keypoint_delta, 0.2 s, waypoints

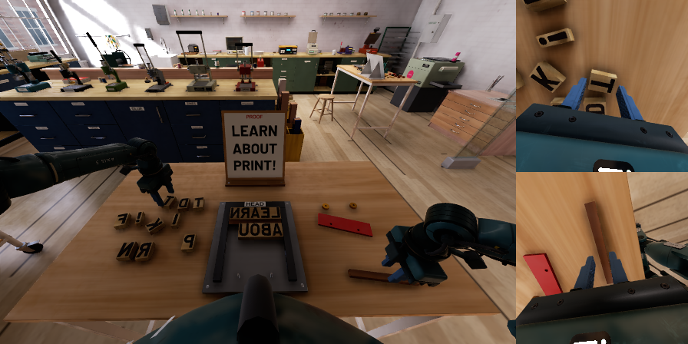R 342 478 175, 0 100 0, -12 0 -99, 27. L -347 488 436, 0 100 0, 18 0 98, 55. Base. Head 0 40. Camera 532, 0 64 77, 100 0 0

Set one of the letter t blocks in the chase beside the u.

L501505501500500500500500500 B500500500
